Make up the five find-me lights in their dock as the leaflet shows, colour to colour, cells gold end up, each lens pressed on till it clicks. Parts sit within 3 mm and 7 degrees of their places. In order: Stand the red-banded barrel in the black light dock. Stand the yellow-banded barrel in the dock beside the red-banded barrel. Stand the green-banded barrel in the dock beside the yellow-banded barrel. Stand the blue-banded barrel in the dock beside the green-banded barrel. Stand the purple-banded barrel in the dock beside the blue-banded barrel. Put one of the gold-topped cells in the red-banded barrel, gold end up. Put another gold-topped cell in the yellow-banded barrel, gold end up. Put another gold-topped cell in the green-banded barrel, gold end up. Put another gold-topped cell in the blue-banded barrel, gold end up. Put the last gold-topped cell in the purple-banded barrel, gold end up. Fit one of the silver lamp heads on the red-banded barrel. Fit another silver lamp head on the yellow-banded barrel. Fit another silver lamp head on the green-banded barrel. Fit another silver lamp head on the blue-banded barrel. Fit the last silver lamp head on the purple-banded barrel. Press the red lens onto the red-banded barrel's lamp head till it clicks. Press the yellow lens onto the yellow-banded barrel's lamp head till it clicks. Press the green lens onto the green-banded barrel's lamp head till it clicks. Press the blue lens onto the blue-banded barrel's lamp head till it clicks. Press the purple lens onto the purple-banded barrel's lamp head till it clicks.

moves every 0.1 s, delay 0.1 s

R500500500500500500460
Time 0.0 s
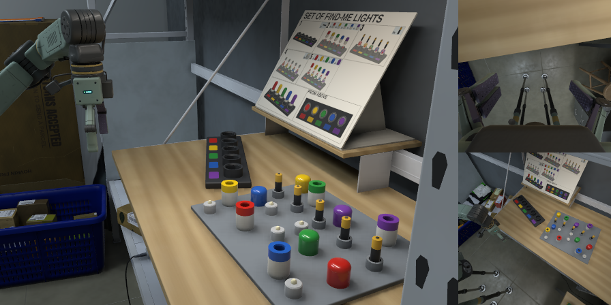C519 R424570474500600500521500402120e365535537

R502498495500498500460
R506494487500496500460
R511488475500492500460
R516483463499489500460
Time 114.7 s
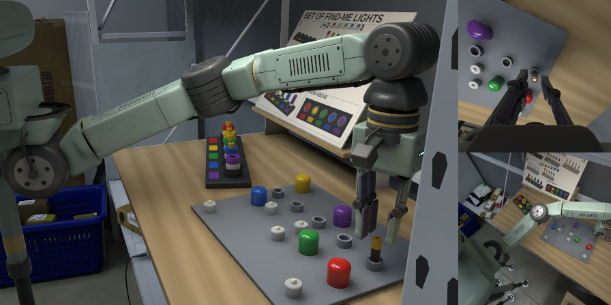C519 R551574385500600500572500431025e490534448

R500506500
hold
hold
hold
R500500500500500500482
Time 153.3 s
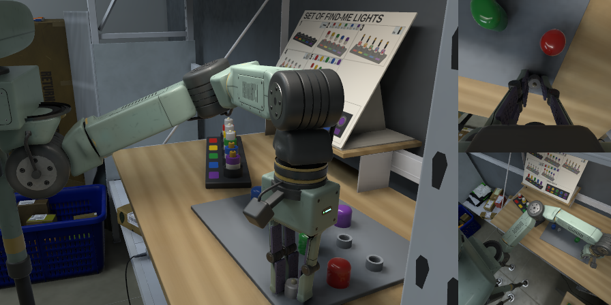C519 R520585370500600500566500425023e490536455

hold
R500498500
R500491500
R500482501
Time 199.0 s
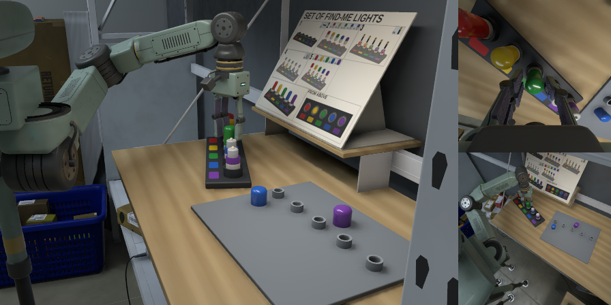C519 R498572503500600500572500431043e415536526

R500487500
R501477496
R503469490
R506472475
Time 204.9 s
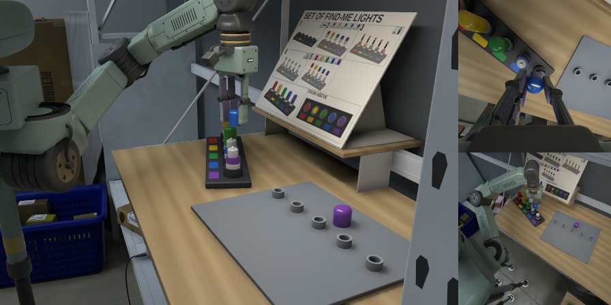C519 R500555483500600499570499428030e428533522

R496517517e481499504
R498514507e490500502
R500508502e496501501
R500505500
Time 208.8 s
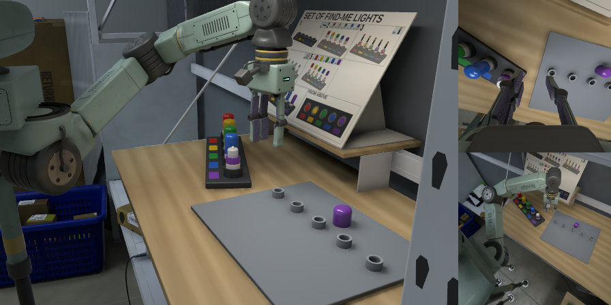C519 R522562455499600501562501421043e456527506

R535507452499505499500
R534506453500504499500
R534506453500504499500
R534507453500505499500
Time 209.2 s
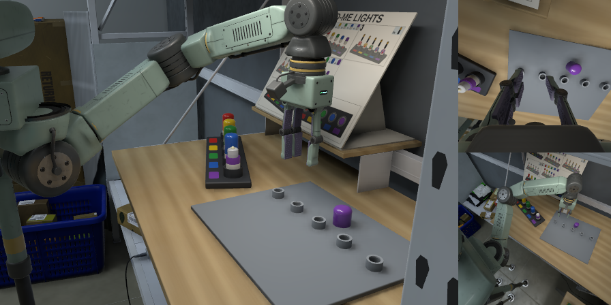C519 R536565435499600500556501417043e472528490

R530512459500504499500
R524517467500503499500
R515520481
R508521490499501499500
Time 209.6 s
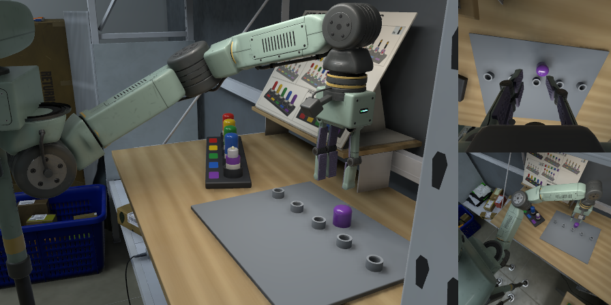C519 R546568421499600501552501415043e481531478

R503516497
R500509500
hold
hold
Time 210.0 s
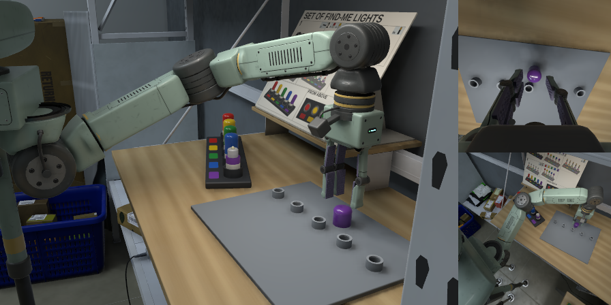C519 R548575418500600500552500414043e483534477

hold
R500507501
R500514501
R500518501
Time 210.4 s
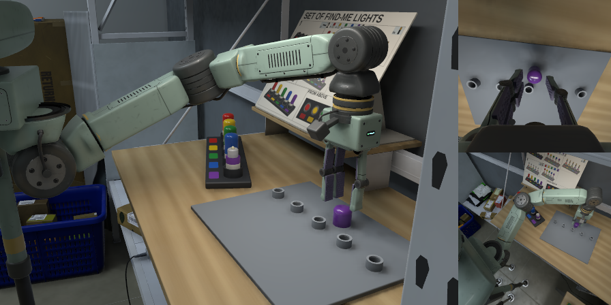C519 R548578418500600500552500414043e483536478

R500518500
R500515500
R500511500
R500506500
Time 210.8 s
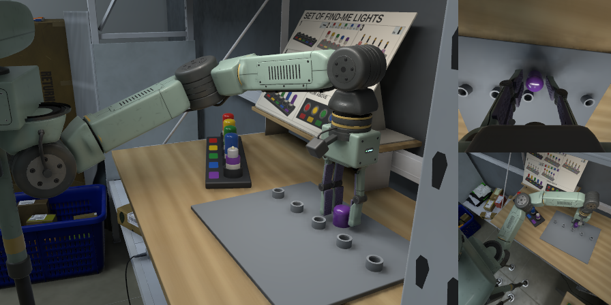C519 R548584418500600500552500414043e483538480

hold
hold
hold
R500500500500500500479
hold
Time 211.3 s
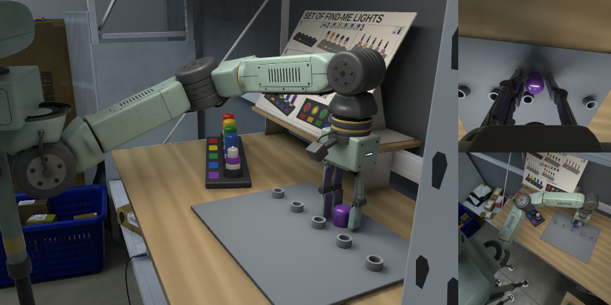C519 R548585418500600500552500414042e483539480

hold
hold
hold
hold
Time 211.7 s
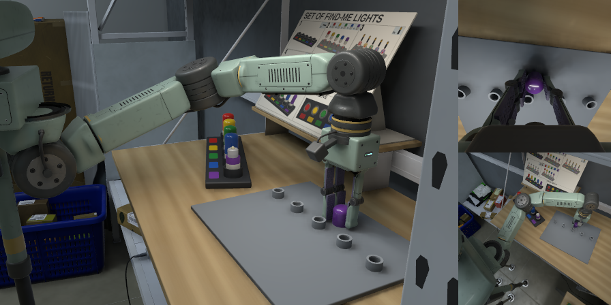C519 R548585418500600500552500414030e483539480

hold
hold
R499495500
R499486501
R494476507
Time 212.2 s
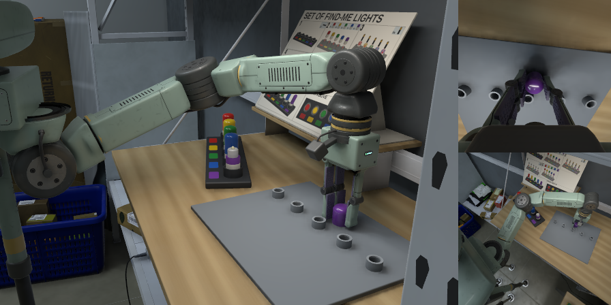C519 R548582419500600500552500414030e483538480

R485470517e484481513
R474470528e475480526
R467475537e469485535
R463482541
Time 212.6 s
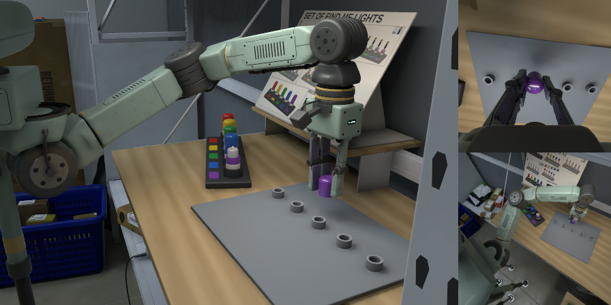C519 R540572427501600500552499414030e477532485

R462484542
R462484542
R461483542
R460483543
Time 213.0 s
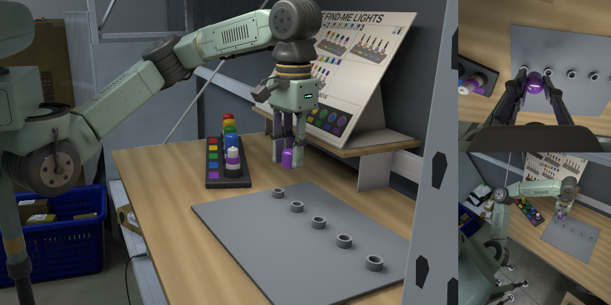C519 R523564446501600500552499414030e458528504

R461483543
R462484542
R462484542
R466491537e461503520
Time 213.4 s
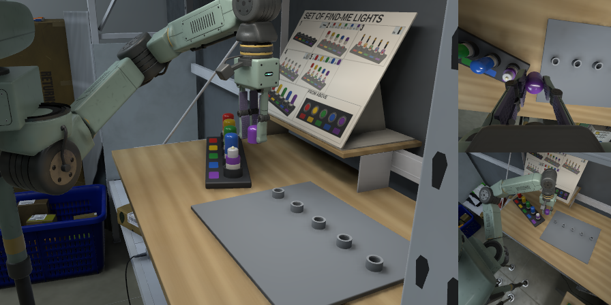C519 R507557463501600500552499414030e441529516

R474503528
R484511518
R493513508
R499510502
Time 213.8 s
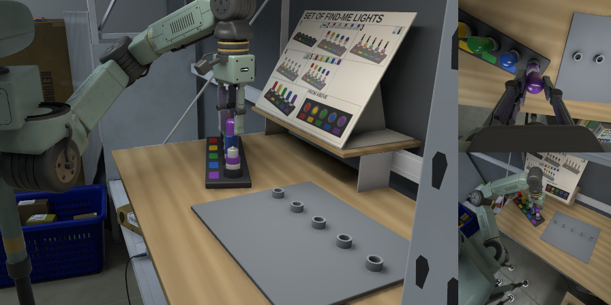C519 R500560471500600500552500414030e432532521

R501506500
R500503500
hold
hold
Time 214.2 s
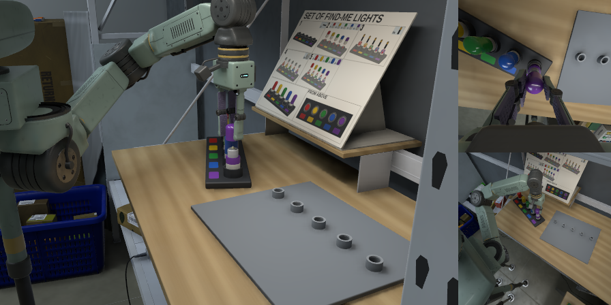C519 R500562471500600500552500414030e432533521

hold
R500506500
R500511500
R500513500
R500511500
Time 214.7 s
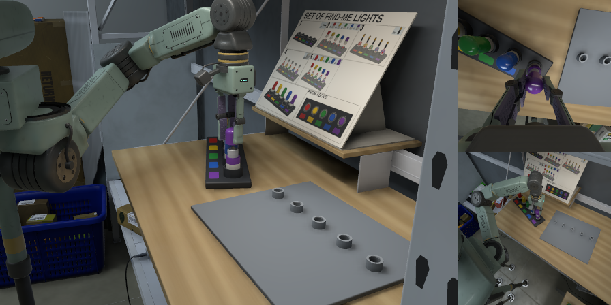C519 R500565471500600500552500414030e432535522

R500512500
R500514500
R500512500
R500509500
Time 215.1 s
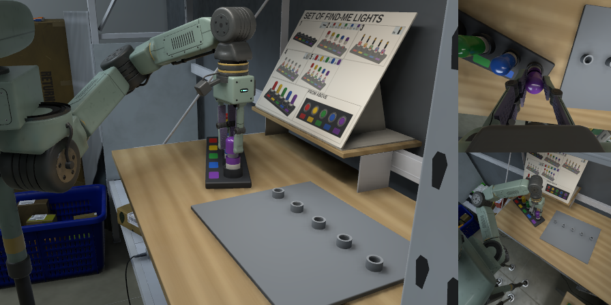C519 R500570471500600500552500414030e432537523

R500506500
R500506500
hold
R500504500500500500500
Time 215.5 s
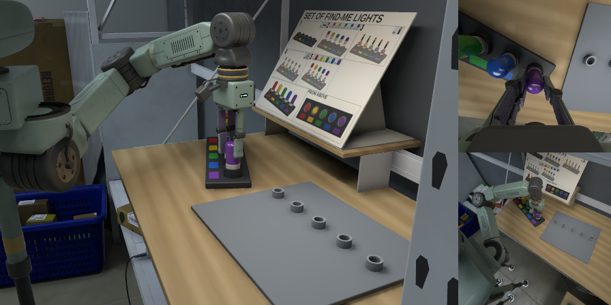C519 R500572471500600500552500414030e432538524

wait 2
R500502500500500500514
R500499500500500500513
R500492500
R500482500500500500540
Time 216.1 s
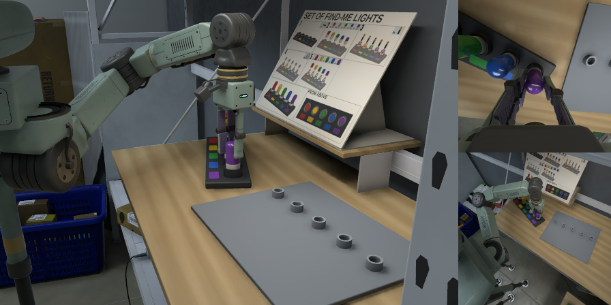C519 R500572471500600500552500414036e431538524

R499473500500500500540
R497467499500500500540
R490465496500500500540e496481492
R482467493500500500540e491481493
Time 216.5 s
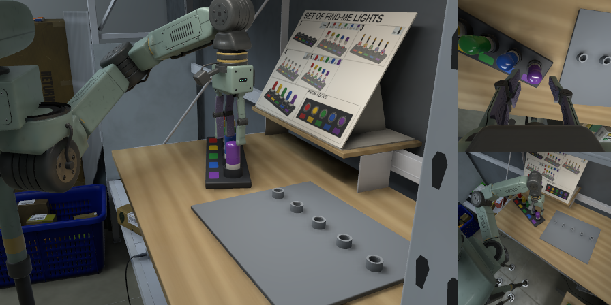C519 R499560471500600500552500414063e431532521

R473475490500500500540e486486496
R467482488500500501540e483490499
R464486486500501501535e481492500
R464488486
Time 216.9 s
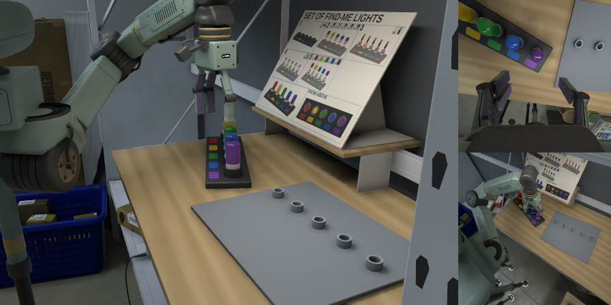C519 R487550466500600500552500414098e424527520

R471491489
R480494492
R490497496
hold
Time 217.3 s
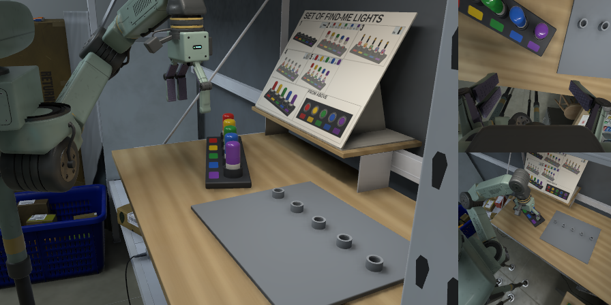C519 R477547462500600500551500414120e420525520

R499500500
hold
hold
hold
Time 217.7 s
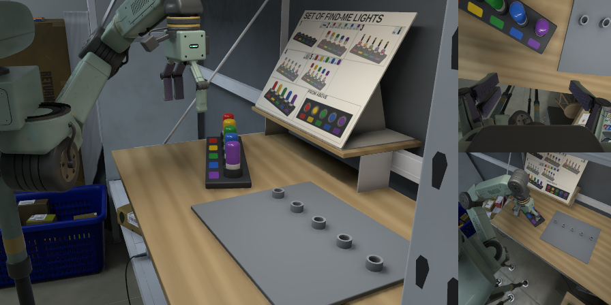C519 R476546462500600500551500414120e420525520

hold
hold
hold
hold
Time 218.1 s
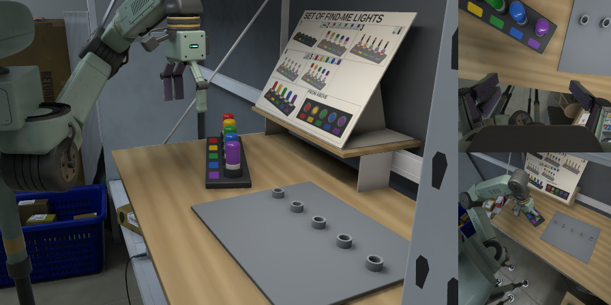C519 R476547462500600500551500414120e420525520

done
